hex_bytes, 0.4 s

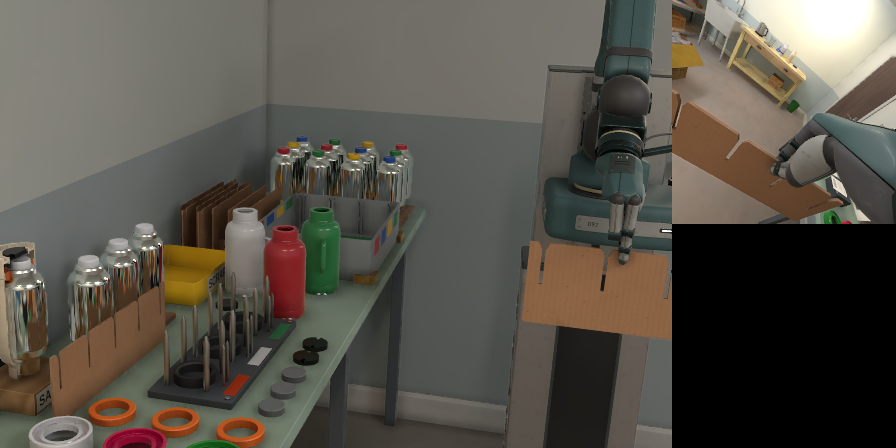R 405 353 1141, 1 99 -14, -34 -12 -93, 0, tips 16 40 124, 17 52 126, 6 45 63. Base. Camera 689, 1 27 96, 100 -4 0

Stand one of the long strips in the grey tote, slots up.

800800800800800800FE88008008008008008008008008001C38047EE
